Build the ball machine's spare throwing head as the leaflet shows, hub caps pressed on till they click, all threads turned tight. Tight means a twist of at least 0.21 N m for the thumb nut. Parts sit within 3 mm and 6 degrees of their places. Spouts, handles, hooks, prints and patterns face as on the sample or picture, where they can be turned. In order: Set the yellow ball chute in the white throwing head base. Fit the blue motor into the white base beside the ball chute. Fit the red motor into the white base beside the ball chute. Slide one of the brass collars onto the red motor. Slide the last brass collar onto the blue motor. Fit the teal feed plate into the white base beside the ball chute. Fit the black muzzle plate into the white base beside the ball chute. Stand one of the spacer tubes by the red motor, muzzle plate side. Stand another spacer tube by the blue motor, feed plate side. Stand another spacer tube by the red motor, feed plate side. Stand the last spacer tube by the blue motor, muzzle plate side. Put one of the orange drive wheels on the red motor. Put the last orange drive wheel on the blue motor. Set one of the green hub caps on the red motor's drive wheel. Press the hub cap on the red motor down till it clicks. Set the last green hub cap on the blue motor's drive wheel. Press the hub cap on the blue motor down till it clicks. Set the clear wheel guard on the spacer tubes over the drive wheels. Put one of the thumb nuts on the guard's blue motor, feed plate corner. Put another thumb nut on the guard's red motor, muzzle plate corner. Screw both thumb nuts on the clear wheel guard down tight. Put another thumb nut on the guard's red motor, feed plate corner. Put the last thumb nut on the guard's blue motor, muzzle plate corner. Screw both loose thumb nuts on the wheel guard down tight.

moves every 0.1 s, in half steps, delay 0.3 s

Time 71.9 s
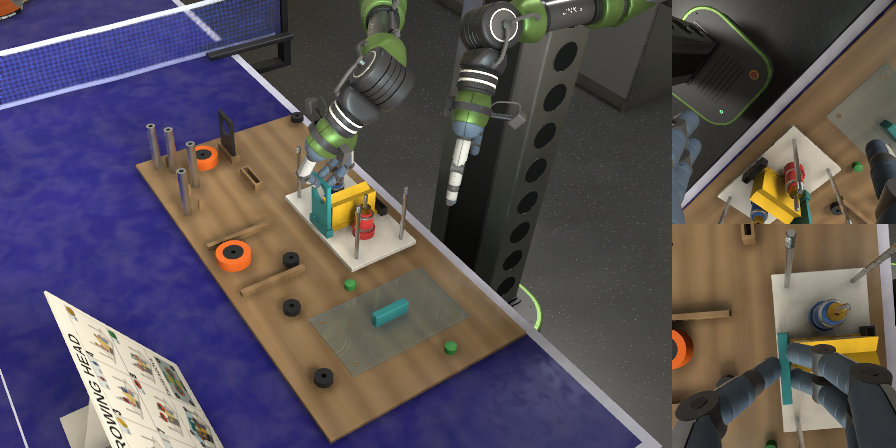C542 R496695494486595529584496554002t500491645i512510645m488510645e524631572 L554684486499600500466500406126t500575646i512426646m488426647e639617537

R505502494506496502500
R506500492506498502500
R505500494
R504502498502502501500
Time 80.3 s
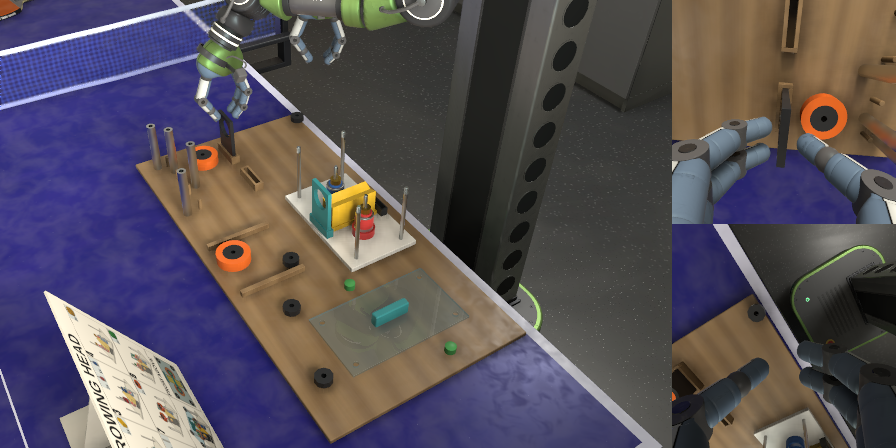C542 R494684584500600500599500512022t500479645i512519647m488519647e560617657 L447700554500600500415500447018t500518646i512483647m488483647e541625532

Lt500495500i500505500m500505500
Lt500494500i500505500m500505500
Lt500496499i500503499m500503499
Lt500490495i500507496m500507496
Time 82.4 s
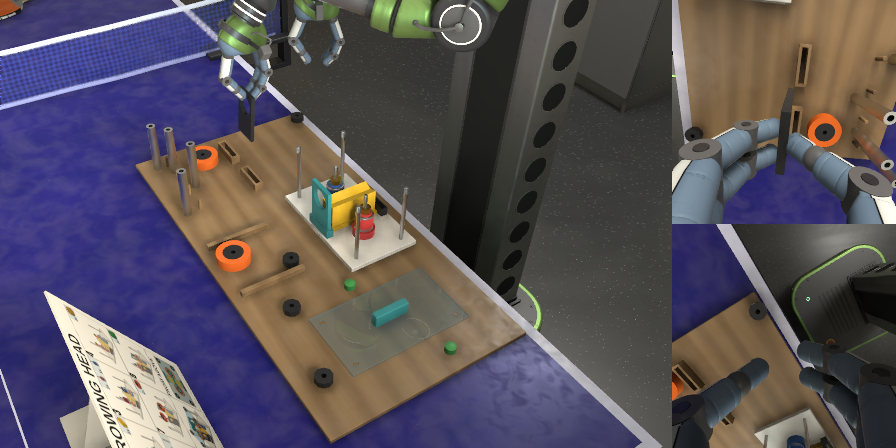C542 R493684583500600500599500513022t500479645i512519647m488519647e560618655 L462683545500600500415500447002t500509645i512490646m488490646e558633524

R391514400499484502500 L622470425501500496500
R390516398499484502500 L623472426
R390514398499484502500 L623474426
R390514398500486500500 L624480425500500497500
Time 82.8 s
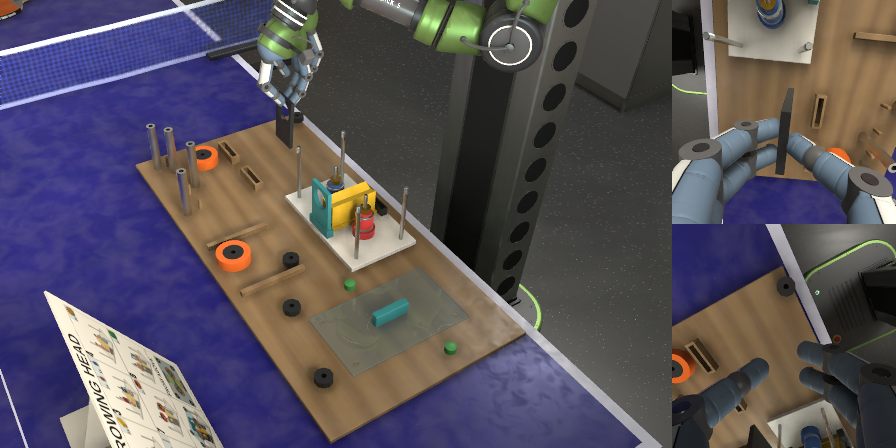C542 R481686571501600500598499518022t500479645i512519647m488519647e554628639 L481678533501600501415502447002t500509645i512490646m488490646e576637516

R390514398500486500500 L624494425
R392514398499486502500 L622512428501500496500
R394514399499484502500 L611542434
R396514404500486503500 L595566444
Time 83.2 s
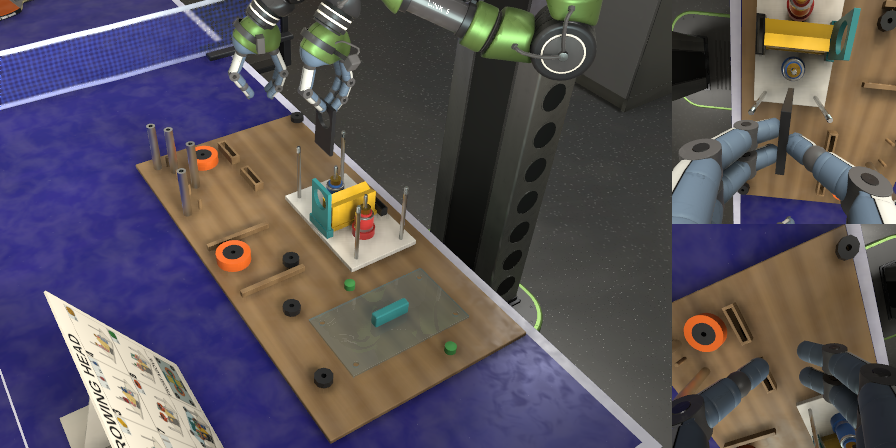C542 R463689555501600500596499527022t500479645i512519647m488519647e540636622 L500674521503600502415503447002t500509645i512490646m488490646e596637511

R405512414499486502500 L568582460
R417510424499488502500 L543586477
R437508444 L523574488t500486493
R456504460499494502500 L511556496
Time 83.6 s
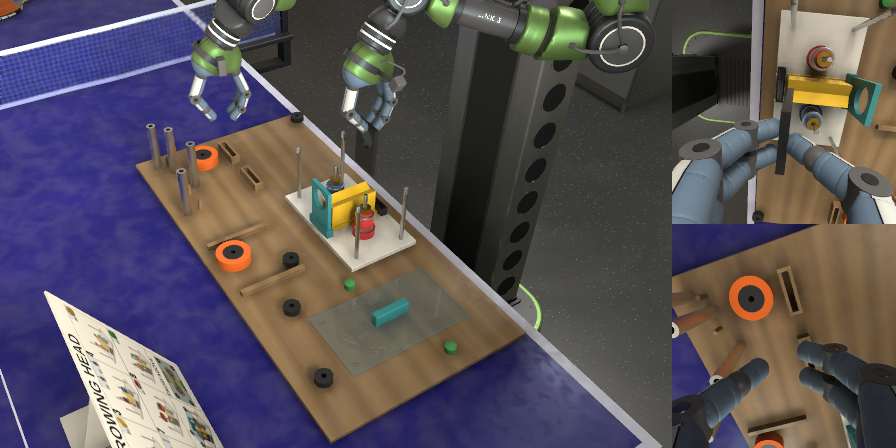C542 R446692539501600500594499534022t500479645i512519647m488519647e524638605 L518679510505600503415505447002t500509645i512490646m488490646e615632511

R476502479 L506532500
hold
hold
hold
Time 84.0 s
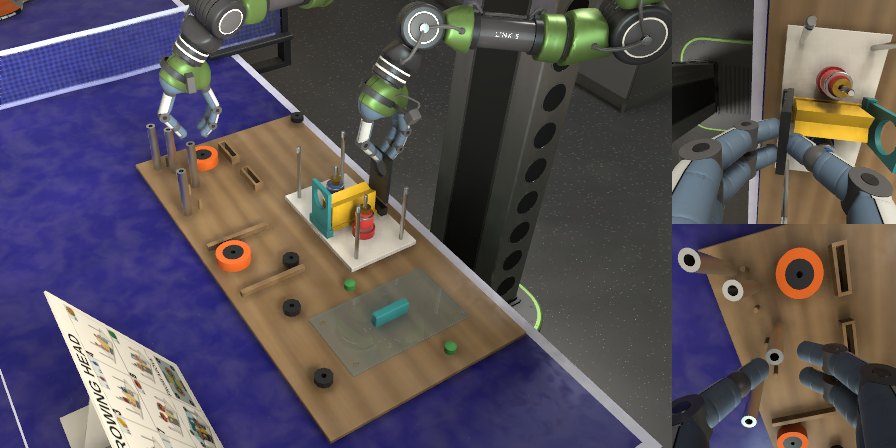C542 R434694529501600500592499539022t500479645i512519647m488519647e513636595 L523691507505600502415506447002t500509645i512490646m488490646e621630513

hold
hold
hold
hold
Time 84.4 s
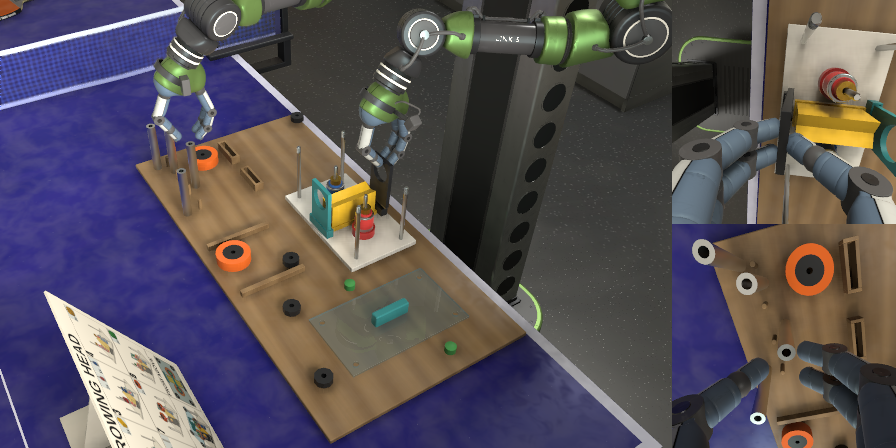C542 R433694528500600500592500540022t500479645i512519647m488519647e512635594 L523693507505600502415505447002t500509645i512490646m488490646e622630513

R500498503 L500500503
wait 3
R500518503 L494500510503500497500
R500538503 L489502519502500494500
R502552501 L488504521
R502552501t500504500i500495500m500496500 L491506516
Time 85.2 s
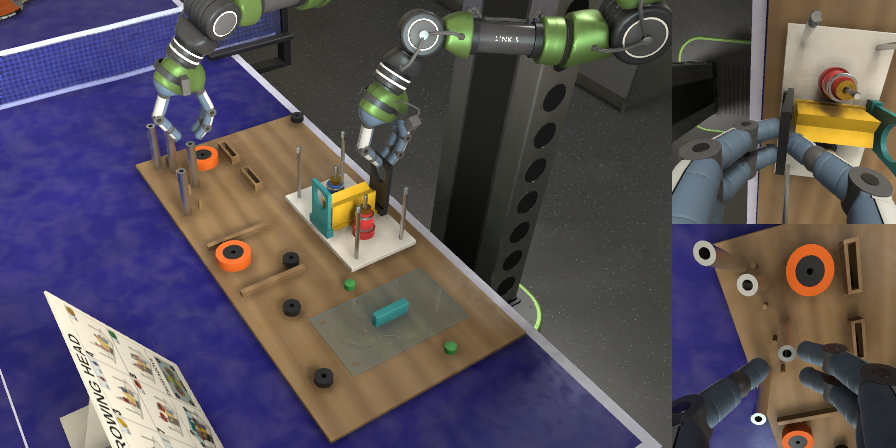C542 R433694528500600500592500540022t500479645i512519647m488519647e512635594 L523693507505600502415505447002t500509645i512490646m488490646e621630513

R502538501m500495500 L496510507
R502524501t500504500i500494500m500495500 L500510503
Rt500504500i500494500m500495500 L503508500
Rt500504500i500494500m500495500 L504506498
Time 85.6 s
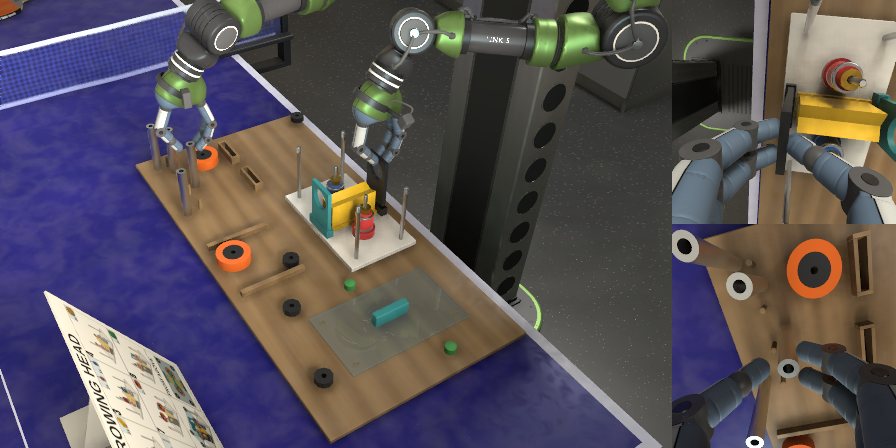C542 R433700528500600500592500540021t500480645i512518647m488518647e512635594 L521694509507600503415508447002t500509645i512490646m488490646e618631512

Rt500504500i500494500m500495500 L504506498500496500500
Rt500501500i500499499m500499499 L503504500500494500500
Rt500506497i500495497m500495497 L502504501500500500500
Rt500513494i500490495m500491496 L500504503498508499500
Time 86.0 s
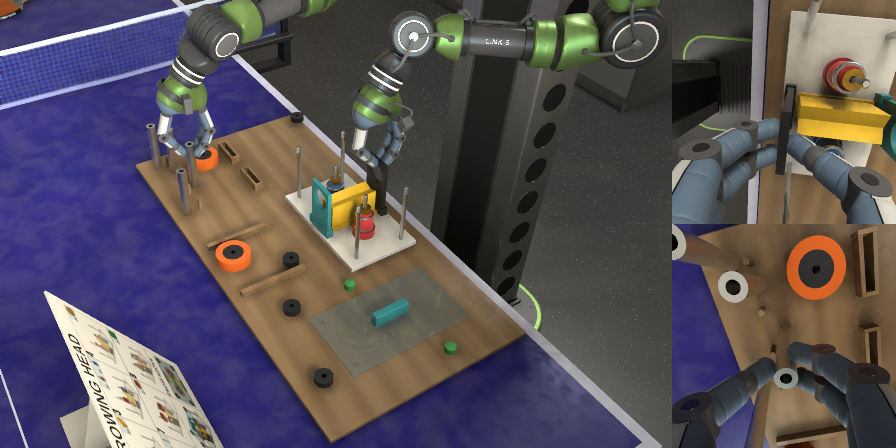C542 R433703528500600500592500540009t500485646i512511647m488512647e511635593 L521695509507600503415508447002t500509645i512490646m488490646e618632512

R502498501t500517492i500486494m500487495 L498504506497506497500
Rt500515493 L498504509495498496500
Rm500487495 L495502512494496498500
L495500512494498498500
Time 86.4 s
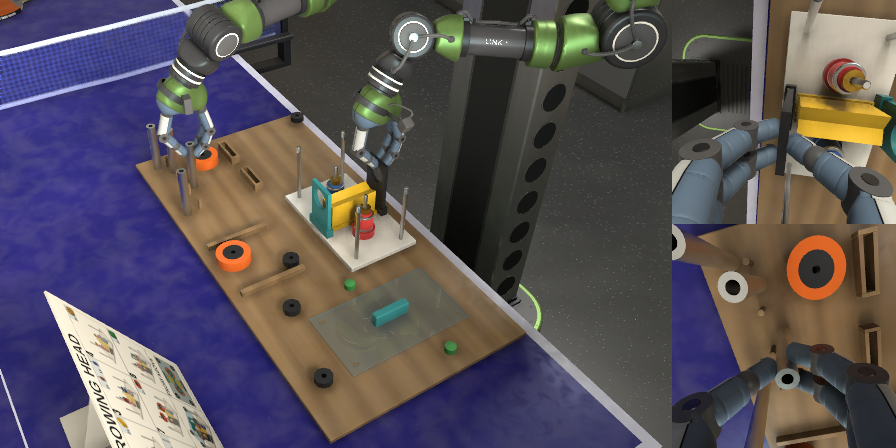C542 R433703528500600500592500540006t500487644i512510646m488511646e511635593 L521696509508600503415508448002t500509644i512490646m488490646e618632512

L497500510
L499502507t500486494i500515493m500515493
Rt500508497i500492497m500491497 L503504500502500501500
L505506494505500504500
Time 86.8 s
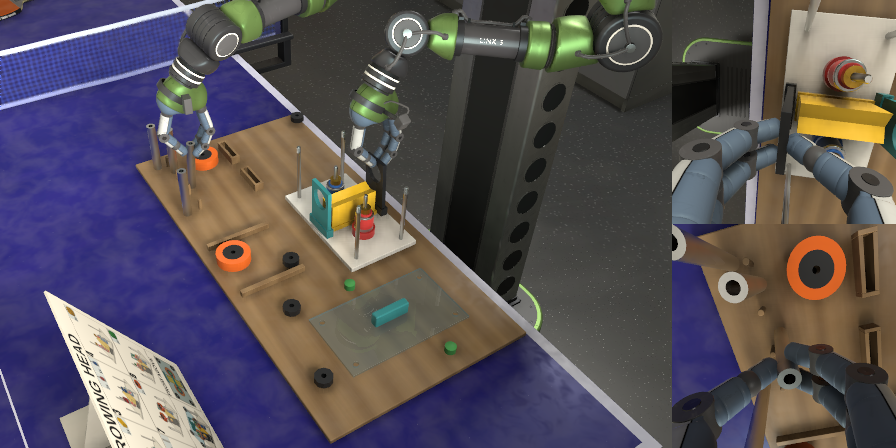C542 R433703528500600500592500540005t500488644i512509646m488511646e511635593 L520696511509600500416508447002t500509645i512490646m488490646e616632510

Rm500491496 L505506494
Ri500491496
hold
hold
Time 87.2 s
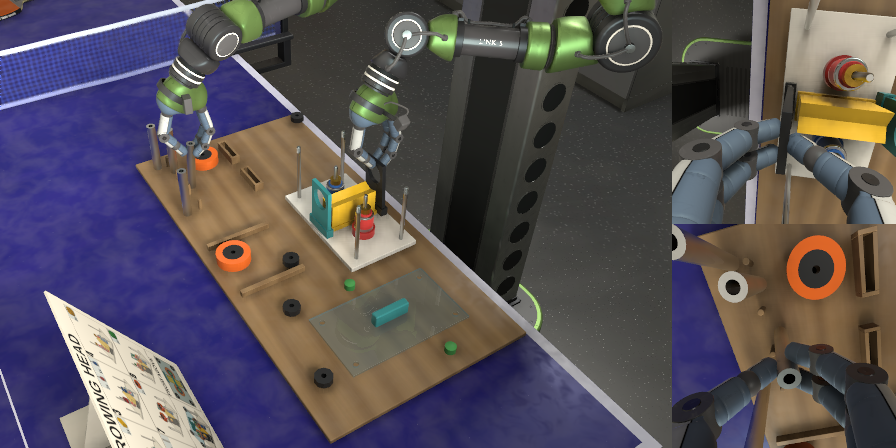C542 R433703528500600500592500540005t500488644i512509646m488511647e512635593 L521697510509600501416508447002t500510645i512491646m488490646e616632510

L504504498502500501500
L505508497504500501500
L505510497
L504512498
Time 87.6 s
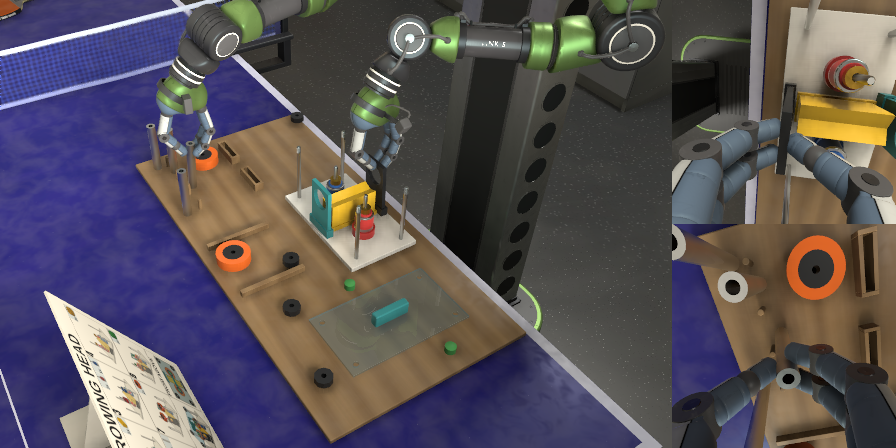C542 R433703528500600500592500540005t500487644i512509646m488510646e511635593 L521697510508600502416508447002t500510645i512491646m488491646e617632511

hold
hold
hold
Lt500489495i500511495m500511495
